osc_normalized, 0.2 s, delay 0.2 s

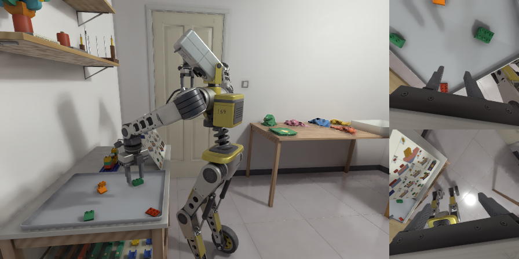R 345 -205 466, 0 0 -100, 0 -100 0, 110. L 142 468 108, 4 -3 -100, -13 -99 3, 48. Base. Camera -447 936 503, 52 -82 -25, -84 -54 1

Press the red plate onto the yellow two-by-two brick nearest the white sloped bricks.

[0.000, 0.000, 0.000, 0.000, 0.000, 0.000, -1.00, -0.250, 0.066, -0.085, 0.022, 0.022, 0.128, 0.12, 0.000, 0.000, 0.000]
